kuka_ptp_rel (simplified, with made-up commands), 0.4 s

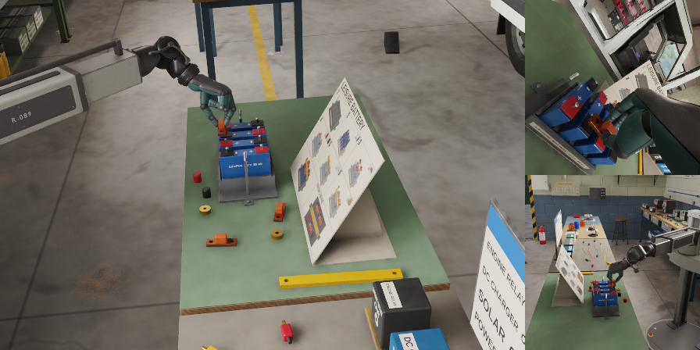R joints -15 91 139 -41 -69 40, 745 67 165, -5 -33 -94, 92 -39 9, 10, tips 15 34 122, 24 60 122, 6 59 123, -8 29 65, -17 31 57. Torso joints 701. Base. Camera 160 -1337 949, 38 76 -54, 88 -47 -5

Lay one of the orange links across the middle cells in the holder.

PTP_REL {A1 0.69, A2 -0.43, A3 -0.8, A4 0.86, A5 1.55, A6 -3.12}
GRIP(0.0)
